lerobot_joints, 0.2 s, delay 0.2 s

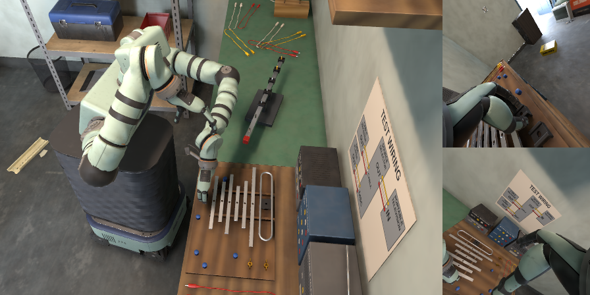R joints 142 80 -56 89 159 -152 107, 483 -266 454, 0 0 -100, 100 0 0, 81, tips 13 -10 103, 18 89 104, 3 90 105. L joints 115 18 -83 86 98 -53 32, 469 -211 42, 0 0 -100, -20 98 0, 16, tips 13 -24 104, 17 -53 105, 3 -53 105. Torso joints 93. Base. Camera 750 -877 1134, -20 62 -76, 95 30 -1
{"right_j1.pos": 141.8, "right_j2.pos": 79.7, "right_j3.pos": -55.5, "right_j4.pos": 89.3, "right_j5.pos": 158.8, "right_j6.pos": -152.0, "right_j7.pos": 107.2, "right_grip.pos": 100, "right_thumb_x.pos": 12.6, "right_thumb_y.pos": -10.4, "right_thumb_z.pos": 103.3, "right_index_x.pos": 17.8, "right_index_y.pos": 89.0, "right_index_z.pos": 104.3, "right_middle_x.pos": 3.4, "right_middle_y.pos": 89.6, "right_middle_z.pos": 105.3, "left_j1.pos": 115.3, "left_j2.pos": 18.5, "left_j3.pos": -82.6, "left_j4.pos": 85.7, "left_j5.pos": 98.4, "left_j6.pos": -53.3, "left_j7.pos": 31.7, "left_grip.pos": 20, "left_thumb_x.pos": 12.6, "left_thumb_y.pos": -24.2, "left_thumb_z.pos": 104.4, "left_index_x.pos": 17.1, "left_index_y.pos": -53.1, "left_index_z.pos": 105.3, "left_middle_x.pos": 3.4, "left_middle_y.pos": -53.5, "left_middle_z.pos": 105.0, "t1.pos": 92.9, "forward.pos": 0.0, "left.pos": 0.0, "turn_left.pos": 0.0}

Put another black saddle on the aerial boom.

{"right_j1.pos": 141.8, "right_j2.pos": 79.8, "right_j3.pos": -55.5, "right_j4.pos": 89.4, "right_j5.pos": 158.8, "right_j6.pos": -152.0, "right_j7.pos": 107.2, "right_grip.pos": 100, "right_thumb_x.pos": 12.6, "right_thumb_y.pos": -10.3, "right_thumb_z.pos": 103.3, "right_index_x.pos": 17.8, "right_index_y.pos": 89.0, "right_index_z.pos": 104.3, "right_middle_x.pos": 3.4, "right_middle_y.pos": 89.6, "right_middle_z.pos": 105.3, "left_j1.pos": 115.1, "left_j2.pos": 32.3, "left_j3.pos": -78.2, "left_j4.pos": 95.9, "left_j5.pos": 107.3, "left_j6.pos": -57.7, "left_j7.pos": 24.6, "left_grip.pos": 3, "left_thumb_x.pos": 14.6, "left_thumb_y.pos": -45.0, "left_thumb_z.pos": 96.9, "left_index_x.pos": 16.7, "left_index_y.pos": -38.4, "left_index_z.pos": 100.2, "left_middle_x.pos": 3.3, "left_middle_y.pos": -46.0, "left_middle_z.pos": 102.2, "t1.pos": 92.9, "forward.pos": 0.0, "left.pos": 0.1, "turn_left.pos": 0.0}
